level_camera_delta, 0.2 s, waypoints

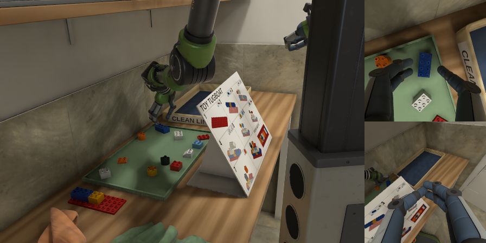R 365 174 1085, -31 56 77, 94 6 34, 0, tips 0 -4 145, 12 4 146, -12 5 146. L -108 477 1216, -20 96 22, 74 0 67, 49, tips 0 34 145, 12 -32 146, -12 -32 147. Base. Camera 544, -2 38 93, 100 4 0

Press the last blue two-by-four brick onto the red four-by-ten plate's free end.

R500500500500500500500t500501500i500501500m500499500 L500499500500500500501t500500499i500500500m500500500 B500500499
